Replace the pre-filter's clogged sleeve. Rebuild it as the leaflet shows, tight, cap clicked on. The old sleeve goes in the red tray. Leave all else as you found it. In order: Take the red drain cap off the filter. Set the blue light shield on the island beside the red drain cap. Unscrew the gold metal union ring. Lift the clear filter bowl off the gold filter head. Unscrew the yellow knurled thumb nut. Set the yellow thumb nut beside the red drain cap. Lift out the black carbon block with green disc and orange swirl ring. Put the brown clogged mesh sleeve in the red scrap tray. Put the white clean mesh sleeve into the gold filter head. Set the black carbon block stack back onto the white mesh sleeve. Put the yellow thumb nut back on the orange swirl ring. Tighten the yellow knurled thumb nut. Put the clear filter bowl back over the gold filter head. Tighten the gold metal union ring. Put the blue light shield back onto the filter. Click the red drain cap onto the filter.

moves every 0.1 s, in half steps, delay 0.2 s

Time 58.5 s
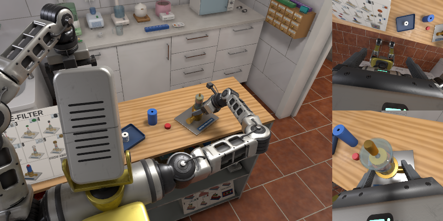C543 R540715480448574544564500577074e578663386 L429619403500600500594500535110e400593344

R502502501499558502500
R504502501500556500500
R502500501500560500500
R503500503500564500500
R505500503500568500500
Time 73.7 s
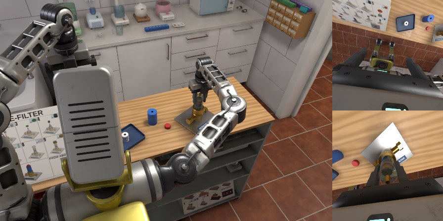C543 R540701480500600500595500530041e559649410 L429619403500600500594500535110e400593343

hold
hold
R500484500
R500466500e494484502
R500448500e492476500
R500436500
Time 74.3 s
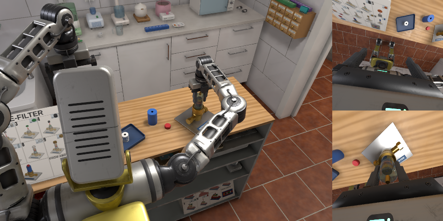C543 R540700480500600500595500530041e559648410 L429619403500600500594500535110e400593343

R500432500
R500432500
R498432501
R492436502500502500500
R474454505500510500500
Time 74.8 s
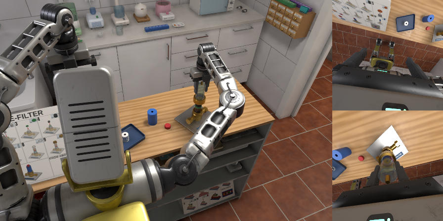C543 R541683480500600500595500530041e556642410 L429619403500600500594500535110e400593344

R455478508500518500500
R433514514500526500500e468490519
R418542518500532500500
R413558517500534500500
R413566517500534500500
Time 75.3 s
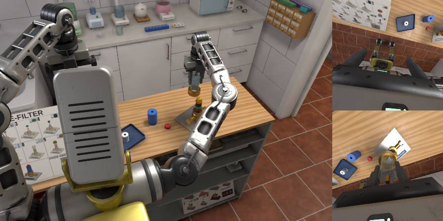C543 R531675482500600500598500518041e548637414 L429619403500600500594500535110e400593344

R418570518500532500500
R424572516500530500500
R437572513501526502500e463520522
R453570509501520502500
R474572505500512500500
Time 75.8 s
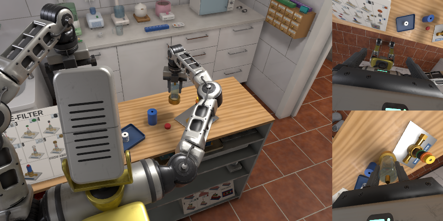C543 R508693487500600500599500486041e537643422 L429619403500600500594500535110e400593344

R488574503
R496564501
R499548498
R502528499
R500514500
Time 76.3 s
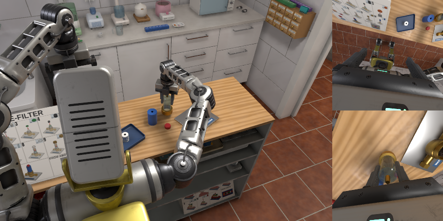C543 R501713489500600500597500477041e533650425 L429619403500600500594500535110e400593344

R500504500
hold
hold
R500502500500500500510
R500502500500500500504
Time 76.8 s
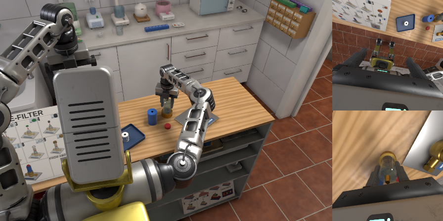C543 R501718489500600500597500477041e533652425 L429619403500600500594500535110e400593344

R500500500500500500517
hold
hold
hold
R500492500
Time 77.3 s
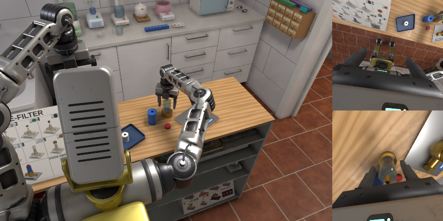C543 R501718489500600500597500477068e533653425 L429619403500600500594500535110e400593344

R500478500
R500456500e499476496
R500430500e497464495
R504422499500504500500
R508432498500512500500
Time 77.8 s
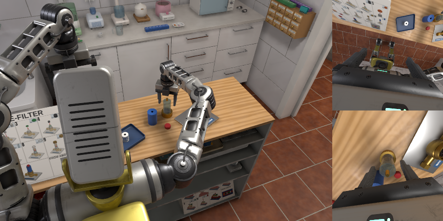C543 R501711489500600500597500477068e533650425 L429619403500600500594500535110e400593344

R522446496500534500483
R541456491500562500500
R555466487500582500500e537482482
R559476488498590501500e534484480
R561480488498592501500e536488480
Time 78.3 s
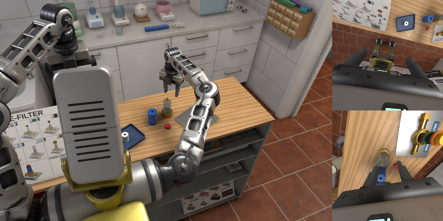C543 R508694487500600500583500444051e537643422 L429619403500600500594500535110e400593344

R561482488500592500500e538492479
R561482488500592500500e536492478
R561482488500592500500
R561482488499594498500
R560484486498594499500
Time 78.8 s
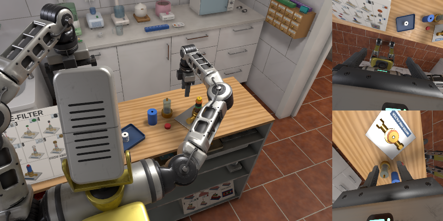C543 R524689484499600500510500401051e547640416 L429619403500600500594500535110e400593344

R555492487500586500500
R549504489500574500500
R535516493500554500500
R518524497500528500500
R504522501
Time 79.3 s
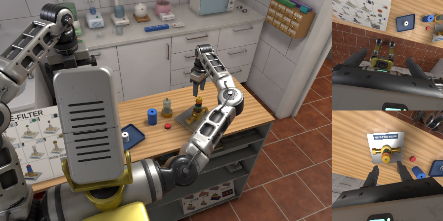C543 R539687480500600500436500423051e555640410 L429619403500600500594500535110e400593344

R500512500
R500502500500500500500
hold
hold
R498500501
hold
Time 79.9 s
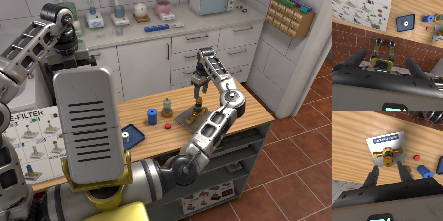C543 R541691480500600500431500428051e557642410 L429619403500600500594500535110e400593344

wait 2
R500512500
R500524500499500498485
R500528500
R499526498
R500518500
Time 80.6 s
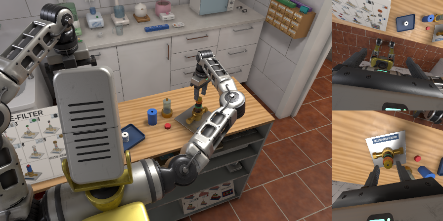C543 R540694480500600500431500428036e557643410 L429619403500600500594500535110e400593344

R500510500500500500464
hold
hold
hold
R501502502500496500500
R501502502500480500500
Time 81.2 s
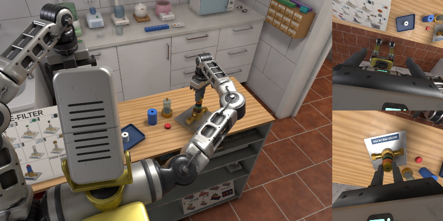C543 R540697480500600500431500428024e557645410 L429619403500600500594500535110e400593344

R501502502500456500500
R501502502500424500500
R501502502501400502500
R501502502501390502500e503500495
R501502502500388500500
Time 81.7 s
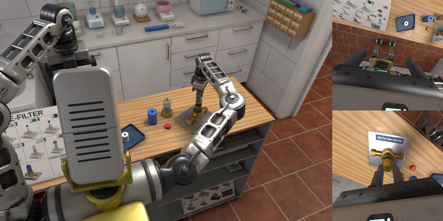C543 R540697480501600499467500406024e557645410 L429619403500600500594500535110e400593344

R501502502500388500500
R501502502500390500500
R501502502500390500500e500500500
R501502502500388500500
R501502502500388500500
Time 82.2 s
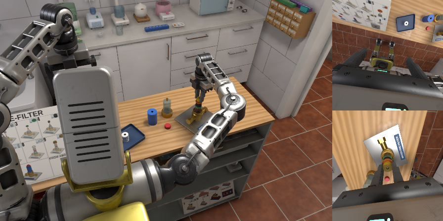C543 R540697479500600500565500424024e558647410 L429619403500600500594500535110e400593344

R501502502500390500500
R501502502500390500500e500500500
R501502502500388500500
R501502502500388500500
R501502502500390500500
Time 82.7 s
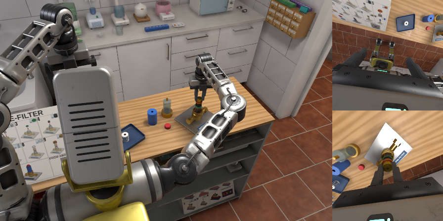C543 R540697479500600500598500519024e558647410 L429619403500600500594500535110e400593344

R501502502498390501500e498496499
R501502502500390500500
R501502502500390500500
R501502502500390500500
R501502502500390500500
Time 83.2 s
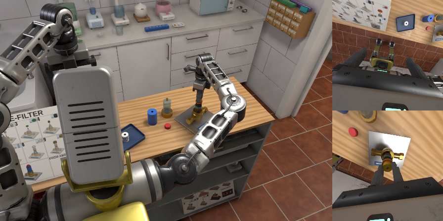C543 R540697479500600500532500595024e558647410 L429619403500600500594500535110e400593344

R501502502500390500500e499500502
R501502502500390500500
R500502500500388500500
R500502500500388500500e500498500
R500502500500396500500
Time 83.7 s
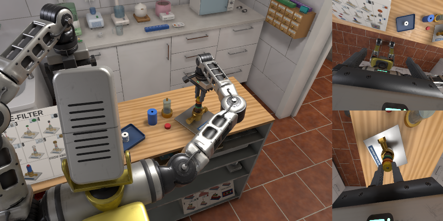C543 R540697480500600500434500575024e559649410 L429619403500600500594500535110e400593344

R500502500500426500500
R500502500500458500500
R500502500500480500500
hold
hold
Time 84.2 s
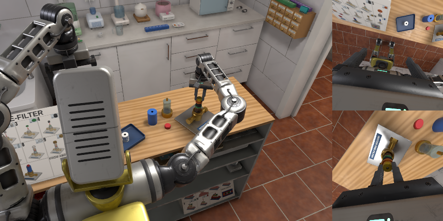C543 R540697480500600500401500515024e559649410 L429619403500600500594500535110e400593344

R500502500500522500512
R500502500500548500500
R500502500500576500500
R500502500500598500500e499496502
R500502500500608500500
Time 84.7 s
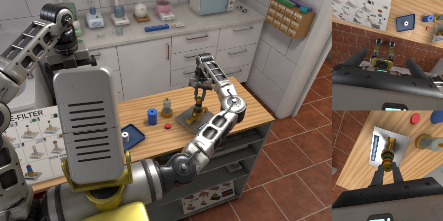C543 R540697480500600500407500537024e559649410 L429619403500600500594500535110e400593344

R500502500500610500500
R501500502500610500500e498492501
R500498500500610500500
R500498500500610500500
R500502500500610500500
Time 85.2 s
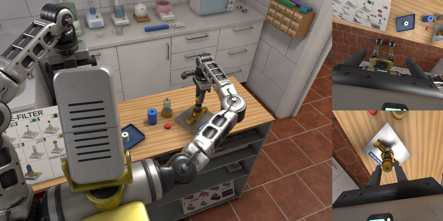C543 R540697480500600500484500599036e559648410 L430619403500600500594500535110e400593344

R501500502500610500500e498492499
R500498500500610500500
R500498500500610500500
R500502500500610500500
R500502500500610500500e498494501
